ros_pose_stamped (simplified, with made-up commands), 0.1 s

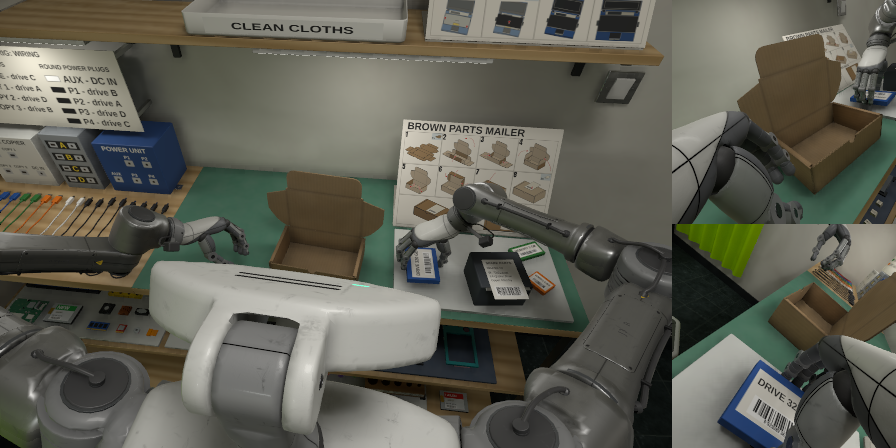R 637 -197 878, 0 0 -100, -6 100 0, 75, tips 11 7 134, 25 99 136, 6 99 136, -11 99 131. L 542 253 952, -4 -45 -89, -89 42 -17, 27, tips 15 -29 134, 25 -72 136, 7 -72 135, -11 -74 132. Base. Camera -44 -56 1661, 71 9 -70, 12 -99 0
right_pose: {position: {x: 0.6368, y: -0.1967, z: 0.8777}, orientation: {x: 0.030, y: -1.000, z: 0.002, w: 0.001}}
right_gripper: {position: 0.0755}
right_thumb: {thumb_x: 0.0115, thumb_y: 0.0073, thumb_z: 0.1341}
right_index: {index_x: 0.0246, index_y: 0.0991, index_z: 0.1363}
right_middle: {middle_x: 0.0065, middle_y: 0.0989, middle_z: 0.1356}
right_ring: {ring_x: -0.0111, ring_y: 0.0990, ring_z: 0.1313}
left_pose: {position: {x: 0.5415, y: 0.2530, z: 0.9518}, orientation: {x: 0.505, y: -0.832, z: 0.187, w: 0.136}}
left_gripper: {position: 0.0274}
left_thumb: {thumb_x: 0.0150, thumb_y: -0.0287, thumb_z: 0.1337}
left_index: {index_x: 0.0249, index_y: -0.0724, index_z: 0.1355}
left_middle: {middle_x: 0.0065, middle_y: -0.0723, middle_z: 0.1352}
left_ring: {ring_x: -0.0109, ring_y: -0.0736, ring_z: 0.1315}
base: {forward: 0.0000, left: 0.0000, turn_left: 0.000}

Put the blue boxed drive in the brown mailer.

right_pose: {position: {x: 0.6306, y: -0.1945, z: 0.9250}, orientation: {x: 0.019, y: -1.000, z: 0.002, w: 0.001}}
right_gripper: {position: 0.0609}
right_thumb: {thumb_x: 0.0105, thumb_y: 0.0225, thumb_z: 0.1332}
right_index: {index_x: 0.0243, index_y: 0.0943, index_z: 0.1367}
right_middle: {middle_x: 0.0064, middle_y: 0.0921, middle_z: 0.1354}
right_ring: {ring_x: -0.0110, ring_y: 0.0966, ring_z: 0.1315}
left_pose: {position: {x: 0.5412, y: 0.2529, z: 0.9520}, orientation: {x: 0.505, y: -0.832, z: 0.187, w: 0.135}}
left_gripper: {position: 0.0273}
left_thumb: {thumb_x: 0.0147, thumb_y: -0.0293, thumb_z: 0.1337}
left_middle: {middle_x: 0.0065, middle_y: -0.0723, middle_z: 0.1347}
left_ring: {ring_x: -0.0109, ring_y: -0.0737, ring_z: 0.1315}
